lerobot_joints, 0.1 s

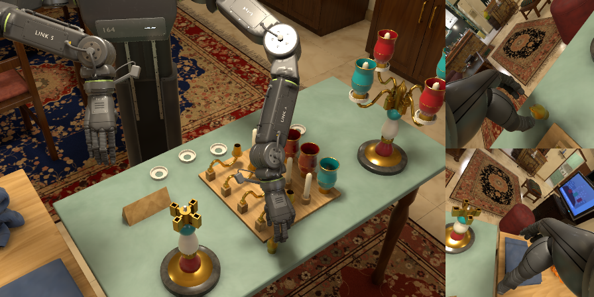R joints 109 22 -109 97 68 -68 82, 575 -25 368, 0 0 -100, 100 0 0, 81, tips 13 -10 103, 18 89 104, 3 90 105, -11 90 102, -24 88 86. L joints 72 43 -111 65 46 -31 73, 625 347 84, 0 0 -100, -97 -25 0, 42, tips 13 -12 105, 19 -66 105, 5 -66 105, -8 -33 55, -18 -33 50. Torso joints 820. Base. Camera 1412 151 1090, -74 6 -67, 9 100 -1
{"right_j1.pos": 108.8, "right_j2.pos": 21.7, "right_j3.pos": -109.0, "right_j4.pos": 97.1, "right_j5.pos": 68.4, "right_j6.pos": -67.8, "right_j7.pos": 82.5, "right_grip.pos": 100, "right_thumb_x.pos": 12.5, "right_thumb_y.pos": -10.4, "right_thumb_z.pos": 103.3, "right_index_x.pos": 17.7, "right_index_y.pos": 89.0, "right_index_z.pos": 104.3, "right_middle_x.pos": 3.3, "right_middle_y.pos": 89.6, "right_middle_z.pos": 105.3, "right_ring_x.pos": -10.5, "right_ring_y.pos": 89.9, "right_ring_z.pos": 102.2, "right_little_x.pos": -23.7, "right_little_y.pos": 87.8, "right_little_z.pos": 85.8, "left_j1.pos": 71.7, "left_j2.pos": 43.3, "left_j3.pos": -111.5, "left_j4.pos": 64.7, "left_j5.pos": 45.9, "left_j6.pos": -31.1, "left_j7.pos": 73.2, "left_grip.pos": 52, "left_thumb_x.pos": 12.9, "left_thumb_y.pos": -11.9, "left_thumb_z.pos": 104.5, "left_index_x.pos": 19.5, "left_index_y.pos": -65.9, "left_index_z.pos": 105.3, "left_middle_x.pos": 5.3, "left_middle_y.pos": -66.4, "left_middle_z.pos": 105.1, "left_ring_x.pos": -8.2, "left_ring_y.pos": -33.5, "left_ring_z.pos": 55.4, "left_little_x.pos": -18.0, "left_little_y.pos": -33.0, "left_little_z.pos": 50.0, "t1.pos": 819.8, "forward.pos": 0.0, "left.pos": 0.0, "turn_left.pos": 0.0}

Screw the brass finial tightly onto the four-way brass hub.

{"right_j1.pos": 108.8, "right_j2.pos": 21.7, "right_j3.pos": -109.0, "right_j4.pos": 97.1, "right_j5.pos": 68.4, "right_j6.pos": -67.8, "right_j7.pos": 82.5, "right_grip.pos": 100, "right_thumb_x.pos": 12.5, "right_thumb_y.pos": -10.3, "right_thumb_z.pos": 103.3, "right_index_x.pos": 17.8, "right_index_y.pos": 89.0, "right_index_z.pos": 104.3, "right_middle_x.pos": 3.3, "right_middle_y.pos": 89.6, "right_middle_z.pos": 105.3, "right_ring_x.pos": -10.6, "right_ring_y.pos": 89.9, "right_ring_z.pos": 102.2, "right_little_x.pos": -23.7, "right_little_y.pos": 87.8, "right_little_z.pos": 85.8, "left_j1.pos": 71.3, "left_j2.pos": 42.8, "left_j3.pos": -111.4, "left_j4.pos": 63.9, "left_j5.pos": 45.7, "left_j6.pos": -30.6, "left_j7.pos": 73.3, "left_grip.pos": 52, "left_thumb_x.pos": 12.8, "left_thumb_y.pos": -11.5, "left_thumb_z.pos": 104.5, "left_index_x.pos": 19.5, "left_index_y.pos": -65.3, "left_index_z.pos": 105.3, "left_middle_x.pos": 5.3, "left_middle_y.pos": -66.3, "left_middle_z.pos": 105.1, "left_ring_x.pos": -8.3, "left_ring_y.pos": -33.4, "left_ring_z.pos": 55.3, "left_little_x.pos": -17.8, "left_little_y.pos": -33.1, "left_little_z.pos": 50.0, "t1.pos": 819.7, "forward.pos": 0.0, "left.pos": -0.1, "turn_left.pos": 0.0}
